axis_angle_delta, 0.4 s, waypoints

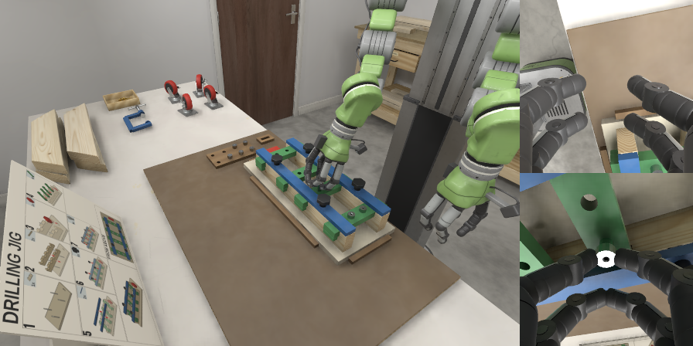R 559 73 979, 32 -10 -94, 31 95 0, 10, tips 18 -13 145, 18 13 145, -18 4 142, -18 -5 142. L 456 363 1011, 0 0 -100, 98 -20 0, 33, tips 19 24 147, 18 -25 147, -18 -24 147, -18 24 147. Base. Camera 997 521 1481, -40 -68 -61, -85 52 -1

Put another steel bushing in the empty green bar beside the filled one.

right position: 0.0 0.0 -0.4; rotation: 0.99 -0.09 0.12 0.1; gripper: 0.0; thumb: 0.0 2.9 -1.7; index: 0.0 -3.9 -2.5; middle: 0.0 -3.0 -2.2; ring: 0.0 3.1 -2.2
left position: 0.0 0.0 0.0; thumb: 0.0 0.0 0.0; index: 0.0 0.0 0.0; middle: 0.0 0.0 -0.1; ring: 0.0 0.0 0.0
base: 0.0 0.0 0.0
